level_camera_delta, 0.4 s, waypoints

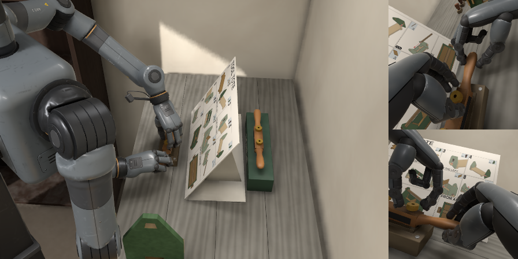R -101 998 895, 53 72 45, 83 -55 -8, 21, tips 17 28 124, 25 63 125, 6 66 125, -13 41 65. L -88 980 979, -2 100 0, -61 -1 79, 31, tips 17 -22 123, 26 -70 124, 6 -70 124, -13 -41 66. Base. Camera 1063, 0 69 73, 100 0 0

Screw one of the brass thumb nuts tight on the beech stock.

R500500500500500500498t500502499i500500500m500499500r500500499 L502499495499408499501t500500500i500500500m500501500r500500500 B500500500
